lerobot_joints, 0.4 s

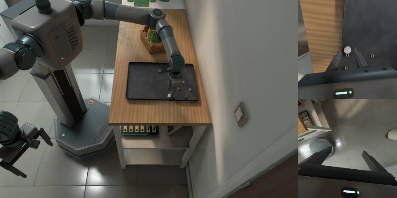R joints 6 102 5 114 105 -95 24, 415 -551 1151, 0 0 -100, 0 -100 0, 128. L joints 83 28 -94 78 -95 81 -90, 701 179 915, 0 0 -100, -64 77 0, 49. Torso joints 763. Base. Camera 903 -629 1941, -24 54 -80, 89 45 4
{"right_j1.pos": 6.3, "right_j2.pos": 101.9, "right_j3.pos": 4.8, "right_j4.pos": 113.6, "right_j5.pos": 105.3, "right_j6.pos": -95.3, "right_j7.pos": 24.1, "right_grip.pos": 100, "left_j1.pos": 83.1, "left_j2.pos": 28.5, "left_j3.pos": -94.2, "left_j4.pos": 78.2, "left_j5.pos": -94.6, "left_j6.pos": 81.2, "left_j7.pos": -90.2, "left_grip.pos": 38, "t1.pos": 762.5, "forward.pos": 0.0, "left.pos": 0.0, "turn_left.pos": 0.0}

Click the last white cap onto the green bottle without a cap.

{"right_j1.pos": 6.3, "right_j2.pos": 101.9, "right_j3.pos": 4.8, "right_j4.pos": 113.6, "right_j5.pos": 105.3, "right_j6.pos": -95.3, "right_j7.pos": 24.1, "right_grip.pos": 100, "left_j1.pos": 81.3, "left_j2.pos": 28.1, "left_j3.pos": -94.7, "left_j4.pos": 77.1, "left_j5.pos": -95.8, "left_j6.pos": 79.5, "left_j7.pos": -90.6, "left_grip.pos": 38, "t1.pos": 762.5, "forward.pos": 0.0, "left.pos": 0.0, "turn_left.pos": 0.0}
